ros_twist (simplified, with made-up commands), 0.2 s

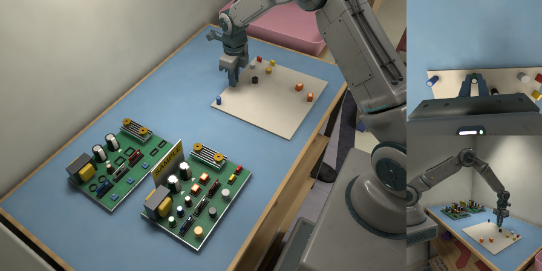R 588 -264 32, 0 0 -100, 1 -100 0, 14. Base. Camera 164 503 774, 39 -52 -76, -84 -54 -6

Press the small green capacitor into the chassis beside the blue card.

twist: {linear: {x: -0.001, y: 0.010, z: 0.052}, angular: {x: 0.00, y: 0.00, z: 0.00}}
gripper: {position: 0.000}
cmd_vel: {linear: {x: 0.000, y: 0.000}, angular: {z: 0.00}}
